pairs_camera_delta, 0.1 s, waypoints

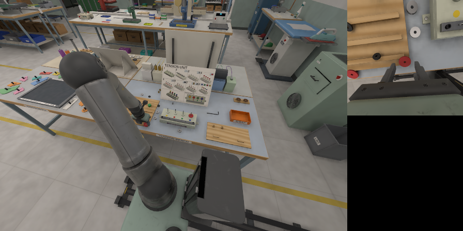R -207 57 860, 5 51 86, 96 21 -18, 51. Base. Camera 736, 0 -64 -77

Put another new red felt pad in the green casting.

position x=+1 y=+7 z=+11 rotation rx=+0.5 ry=-0.3 rz=-0.2
